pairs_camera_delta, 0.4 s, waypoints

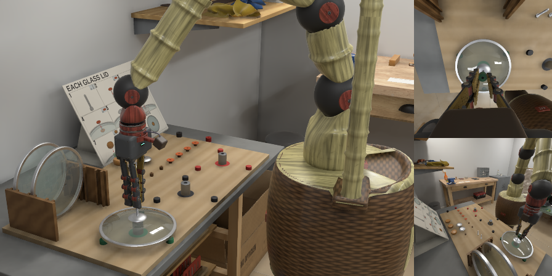R -179 150 1399, 0 93 37, 46 -33 83, 19. Base. Camera 772, 1 -93 -37

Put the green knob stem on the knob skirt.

position x=+0 y=+3 z=+1 rotation rx=-0.1 ry=+0.0 rz=+0.1 grip=-8 | base forward=+0 left=+0 turn_left=+0.0
